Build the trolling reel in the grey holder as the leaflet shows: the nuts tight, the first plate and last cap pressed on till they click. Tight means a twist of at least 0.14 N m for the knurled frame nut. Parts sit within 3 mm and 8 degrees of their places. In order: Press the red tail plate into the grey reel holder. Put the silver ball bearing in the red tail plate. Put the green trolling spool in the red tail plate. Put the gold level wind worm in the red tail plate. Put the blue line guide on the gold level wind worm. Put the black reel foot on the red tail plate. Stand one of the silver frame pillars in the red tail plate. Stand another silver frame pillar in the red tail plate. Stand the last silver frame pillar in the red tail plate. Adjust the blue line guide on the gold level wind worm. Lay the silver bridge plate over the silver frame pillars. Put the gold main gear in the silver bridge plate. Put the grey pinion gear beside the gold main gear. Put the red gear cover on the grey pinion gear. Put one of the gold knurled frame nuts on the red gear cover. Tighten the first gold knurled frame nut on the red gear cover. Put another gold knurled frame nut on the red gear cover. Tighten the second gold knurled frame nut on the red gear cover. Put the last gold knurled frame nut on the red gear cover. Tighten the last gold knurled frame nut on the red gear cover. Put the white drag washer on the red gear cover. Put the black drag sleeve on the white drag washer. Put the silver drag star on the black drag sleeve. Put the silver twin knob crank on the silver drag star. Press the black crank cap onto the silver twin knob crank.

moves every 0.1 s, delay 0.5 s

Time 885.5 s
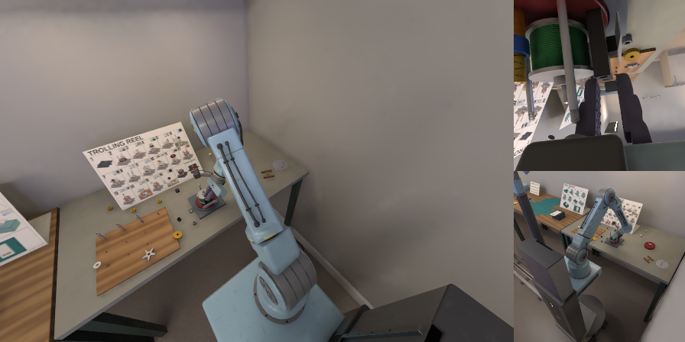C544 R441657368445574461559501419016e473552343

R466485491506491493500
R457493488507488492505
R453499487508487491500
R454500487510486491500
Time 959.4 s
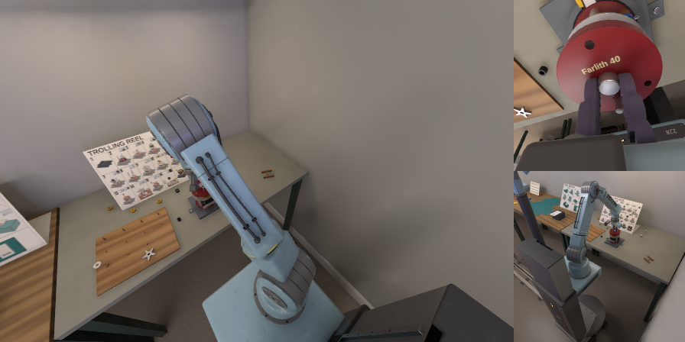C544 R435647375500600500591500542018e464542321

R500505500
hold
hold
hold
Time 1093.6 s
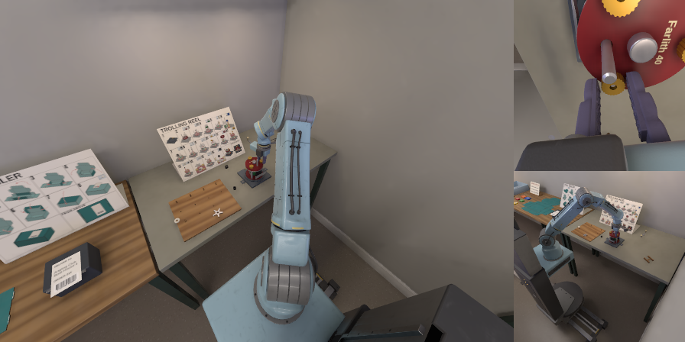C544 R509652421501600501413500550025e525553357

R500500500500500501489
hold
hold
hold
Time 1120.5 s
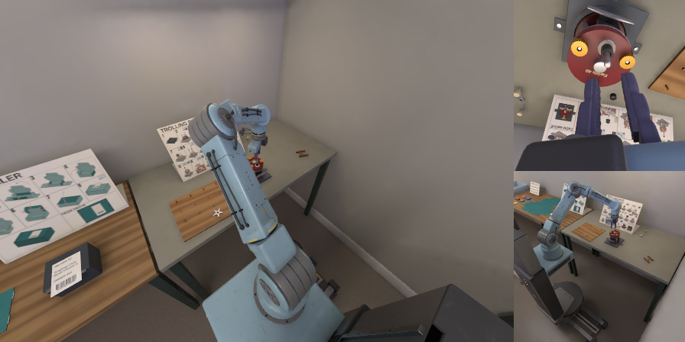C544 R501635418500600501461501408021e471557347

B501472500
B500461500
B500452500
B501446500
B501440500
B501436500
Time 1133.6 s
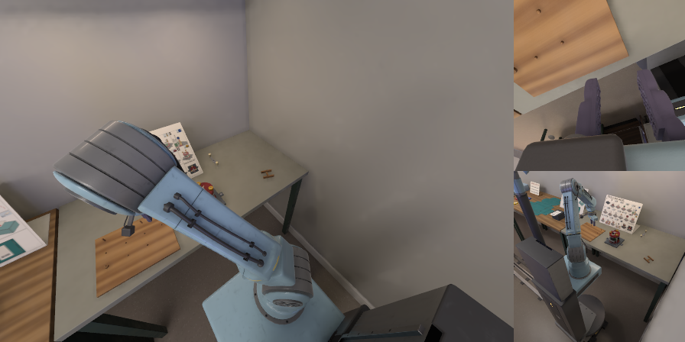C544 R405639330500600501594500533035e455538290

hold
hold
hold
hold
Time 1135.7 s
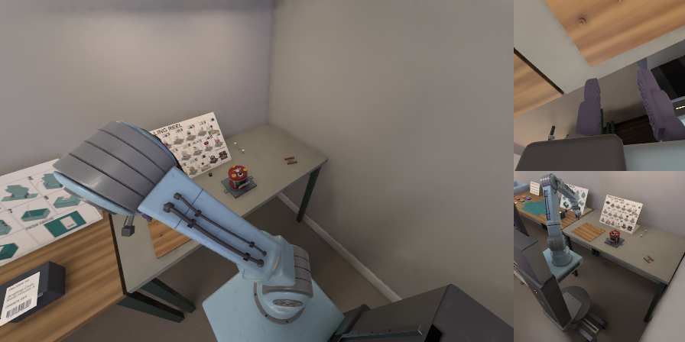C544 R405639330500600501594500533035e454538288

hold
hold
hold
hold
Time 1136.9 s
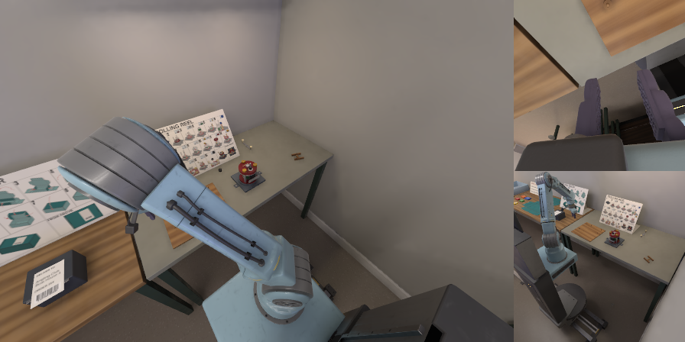C544 R409638333500600501595500530035e458537291

R554494531500511500500
R554496531500511500504
R554498529500511499500
R555499528500511499504
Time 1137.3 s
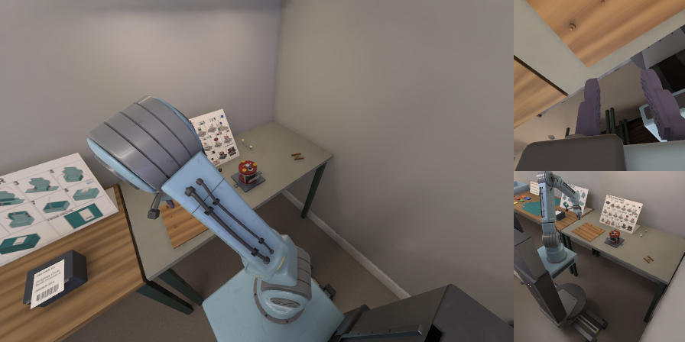C544 R428635345499600501598501517038e467532296

R557500528500511500500
R557501526500510500500e513499515
R556501523500510499500
R557501522500511499503
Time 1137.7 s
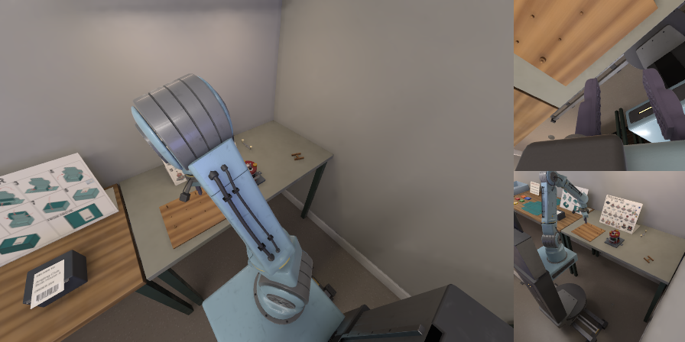C544 R451633358499600501600501501042e477528302

R558502521500511500500
R558502519500510500500
R559502517500510500500
R560503516500511500503
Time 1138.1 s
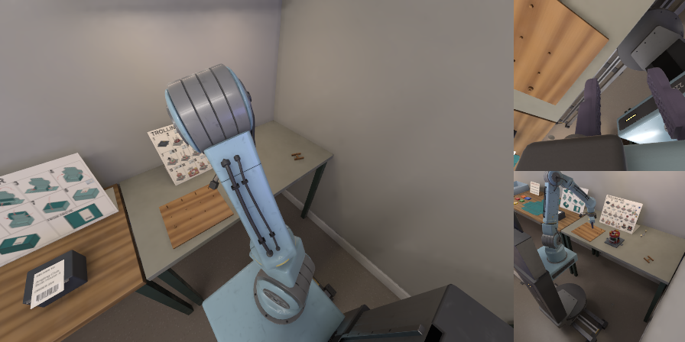C544 R476633369500600501599500485044e484527309

R560503514500511499500
R560504512500511499500
R561506509501511500500
R561510505501511500500
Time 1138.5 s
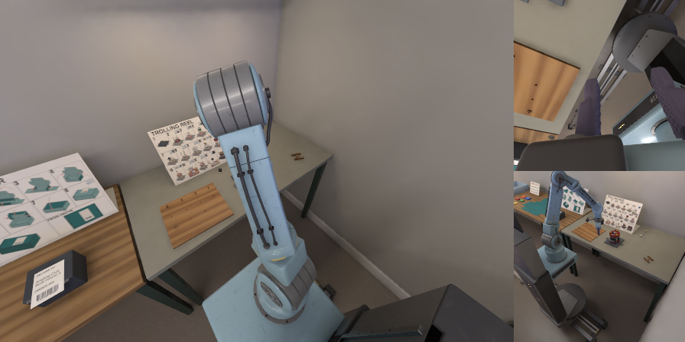C544 R502634377499600500595501470047e491528317

R559514501500510500500
R558519497500510499500
R557523495500511499500
R555526493500511500500e529519529
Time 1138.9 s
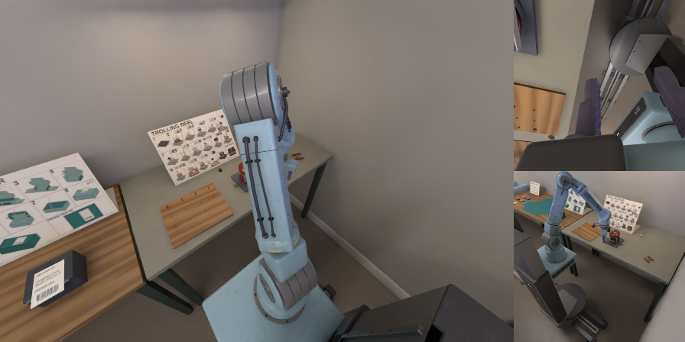C544 R529636381500600501589500454050e500531328

R555529492500511500500
R554532491500511500500
R550535492500510499500
R547540494500510499500
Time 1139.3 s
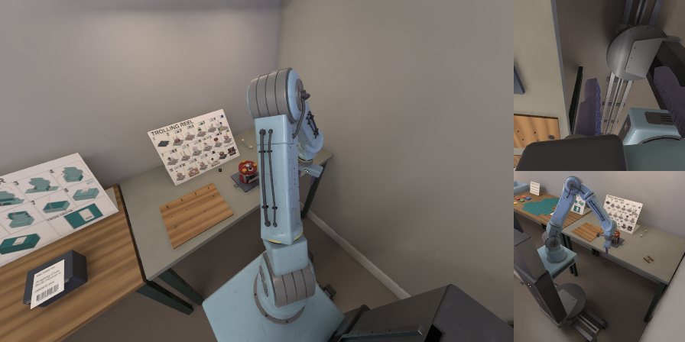C544 R554644380500600501581500441050e511536339

R543544496500511500500
R539547496500511500500
R533550498500511499500
R528554499501511499500
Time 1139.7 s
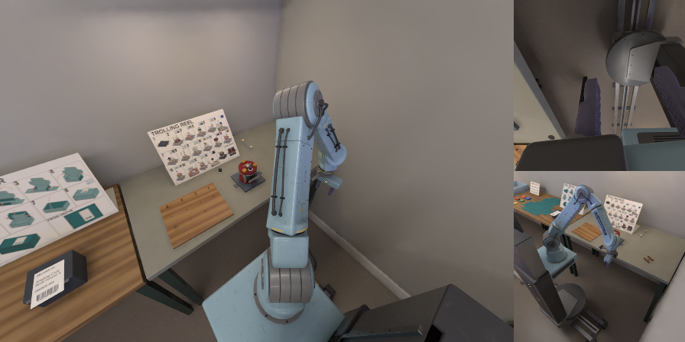C544 R577658376500600500570500429050e527547351

R522558499501511500500
R515559499500511500500
R507561500500510500500
R501562501500510499500e516551513
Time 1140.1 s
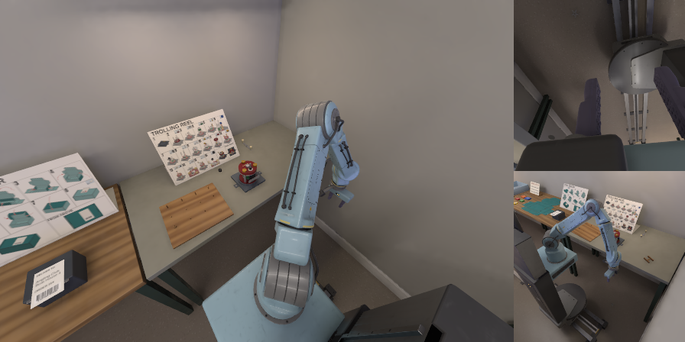C544 R594678375501600500558499419050e545563360

R499562500500511499500e512551511
R498562501500511500500e510554509
R500562500500511500500
R500559501500510499500
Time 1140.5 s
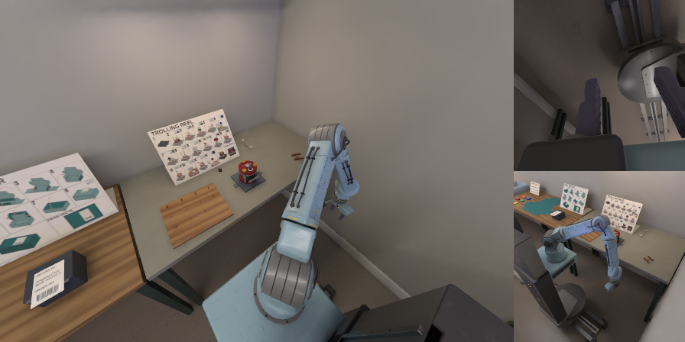C544 R601704374500600500544500410050e558584366

R499550500501508500500
R499536500501506500500
R500522500500504500500
R499513501500503500500
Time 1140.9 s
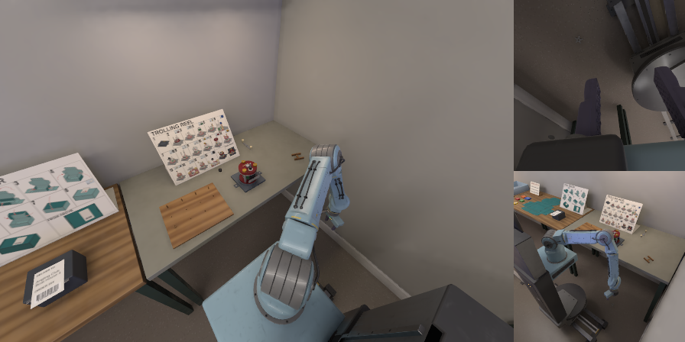C544 R601731374501600499530499404050e563608370

R500506500
hold
hold
hold
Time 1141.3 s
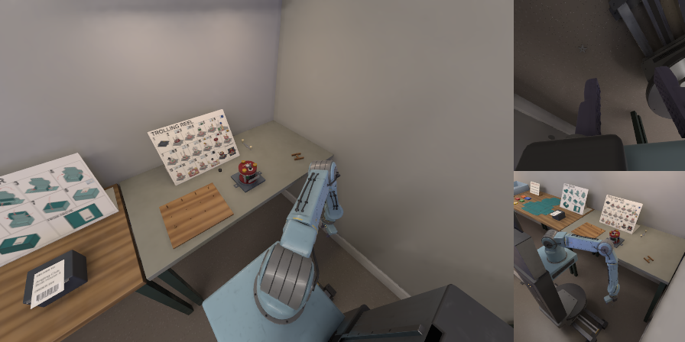C544 R601748374501600500520500402050e564624370

R500500501
R500503500e498504501
R500506500e498507501
R500509500e500509500
R500513500e500513500
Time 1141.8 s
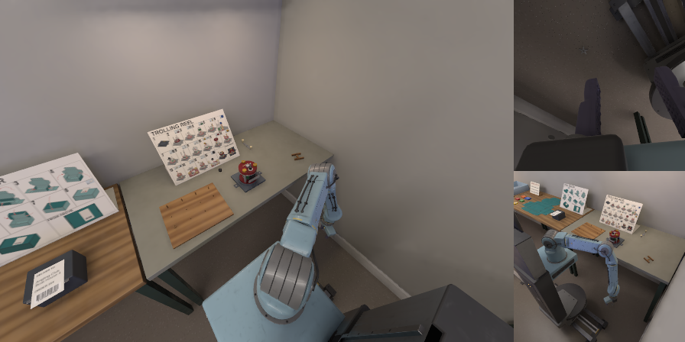C544 R601749374501600500519500402050e565625370

R500517500e500517500
R500518500e500518500
R500521500e500521500
R500524500e500524500
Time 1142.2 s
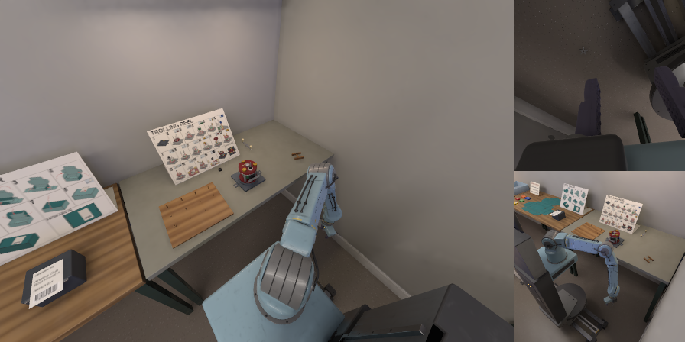C544 R601749374501600500519500402050e564626370

R500525500e500525500
R500524500e500523500
R500523500e500523500
R500523500e500523500
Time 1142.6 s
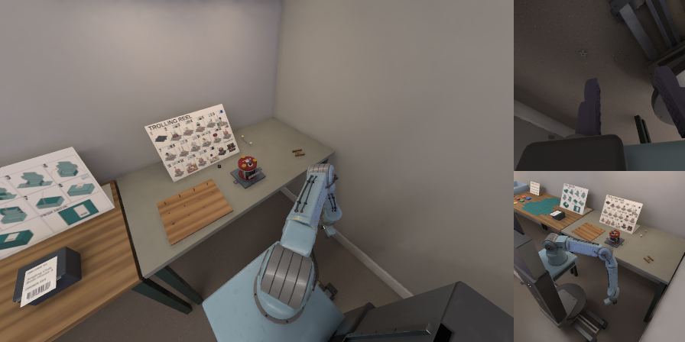C544 R601750374501600500519500402050e564626370

R500521500e500521500
R500521500e500521500
R500522500e500522500
R500522500e500522500
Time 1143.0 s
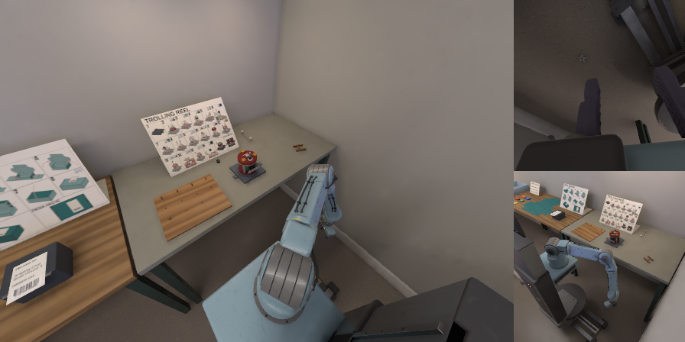C544 R601751374501600500519500402050e564627370

R500521500e500521500
R500519500e500518500
R500521500e500521500
R500521500e500521500
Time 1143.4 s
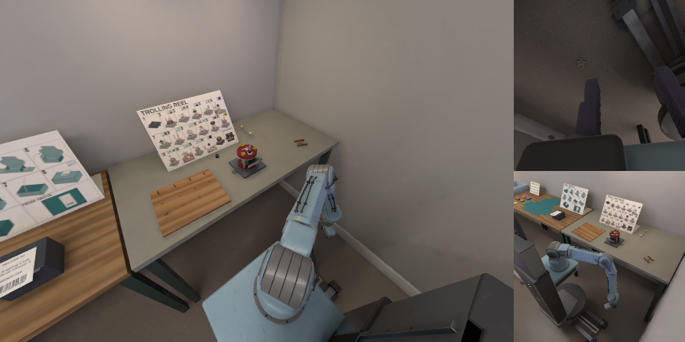C544 R601751374501600500519500402050e564627370

R500519500e500519500
R500520500e500520500
R500520500e500520500
R500520500e500519500
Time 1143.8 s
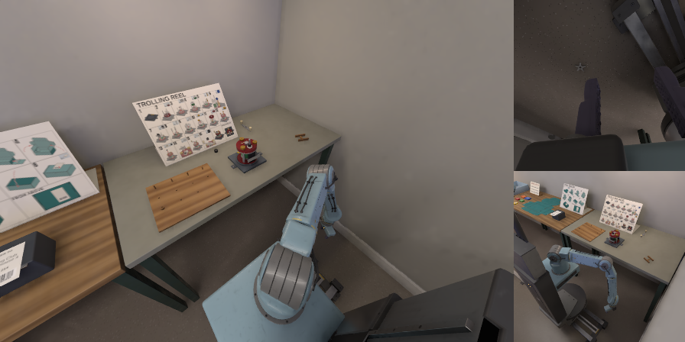C544 R601751374501600500519500402050e564627370

R500521500e500521500
R500521500e500521500
R500520500e500520500
R500520500e500519500
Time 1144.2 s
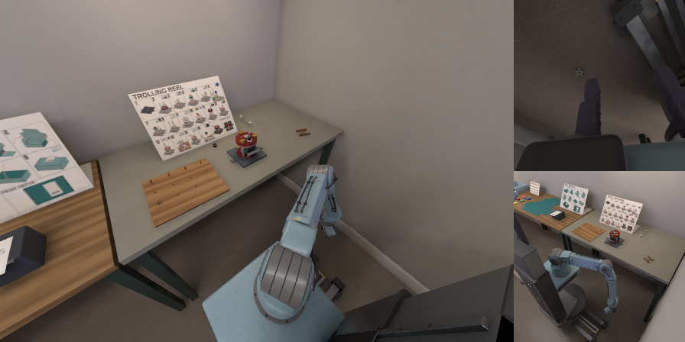C544 R601751374501600500519500402050e564627370

R500522500e500522500
R500521500e500520500
R500520500e500520500
R500520500e500520500
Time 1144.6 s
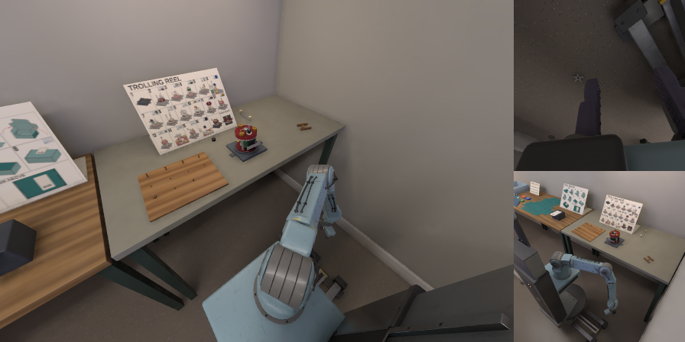C544 R601751374501600500519500402050e564627370

R500521500e500521500
R500521500e500521500
R500520500e500520500
R500520500e500520500
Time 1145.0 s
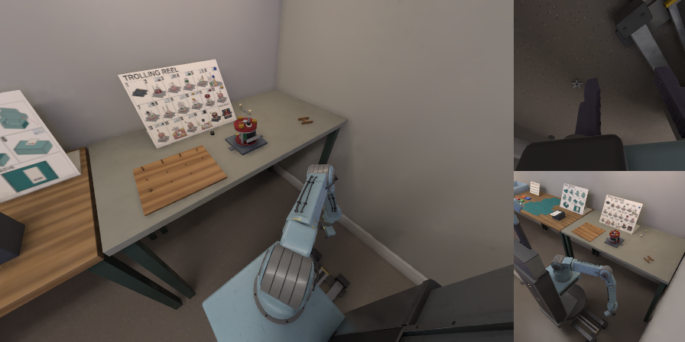C544 R601751374501600500519500402050e564627370

R500520499e500520500
R500519500e500518500
R500521500e500521500
R500521500e500521500
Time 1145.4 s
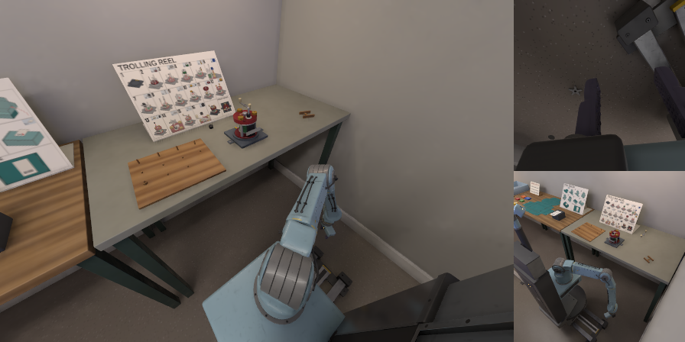C544 R601751374501600500519500402050e564627370

R500519500e500519500
R500519500e500519500
R500519500e500519500
R500518500e500518500
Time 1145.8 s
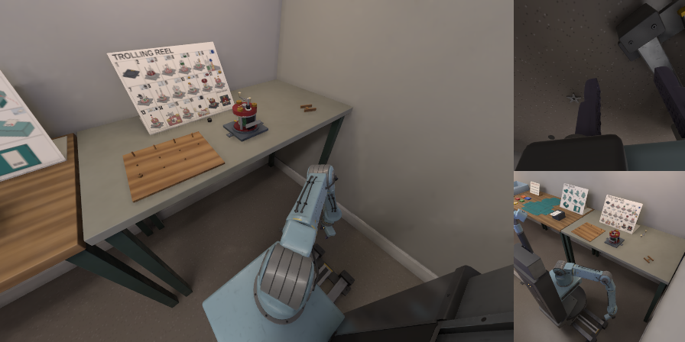C544 R601751374501600500519500402050e564627370

R500517500e500517500
R500514500e500514501
R500510500e499510501
R500506500e499507501
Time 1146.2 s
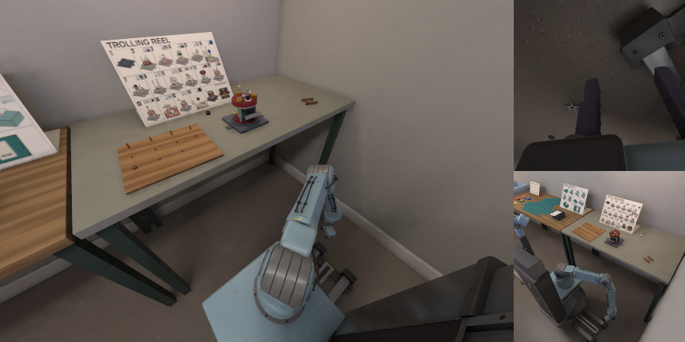C544 R601751374501600500519500402050e564627370

R500504501e500504500
R500502500
hold
hold
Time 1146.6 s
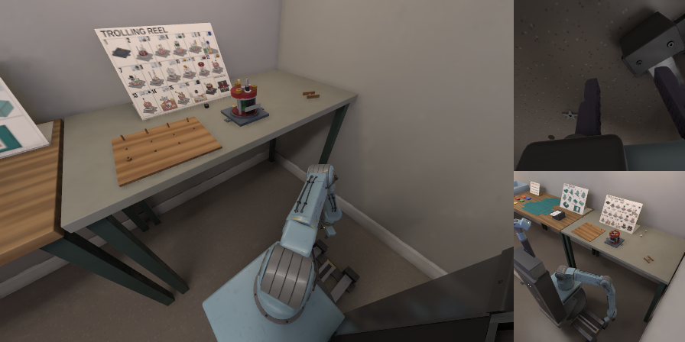C544 R601749374501600500519500402050e564625370

R499500501
R495500504
R490501507
R483501510
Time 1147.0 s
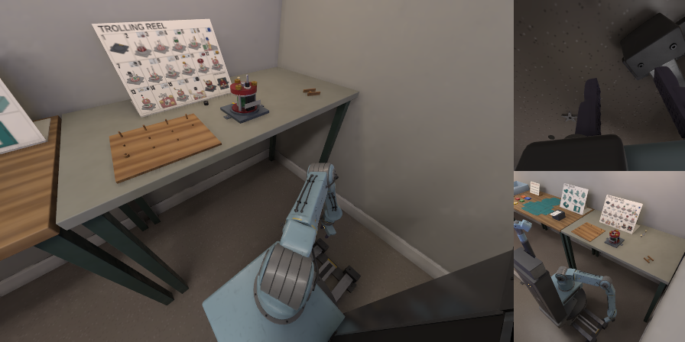C544 R601749374501600500519500402050e564625370

R477502514
R469503519
R462504522
R460505522
R458507522
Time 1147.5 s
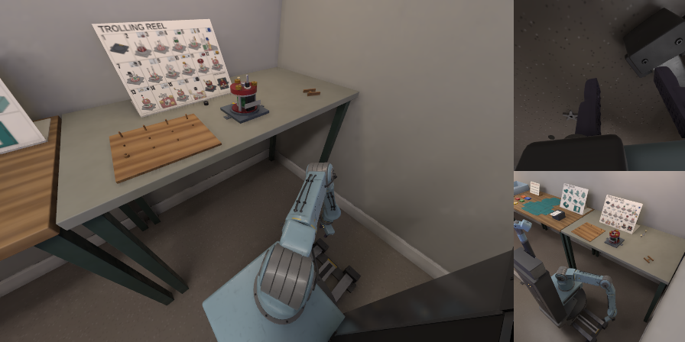C544 R598749376501600500519500402050e561625372

R459508521
R457509520
R458513518
R460516517
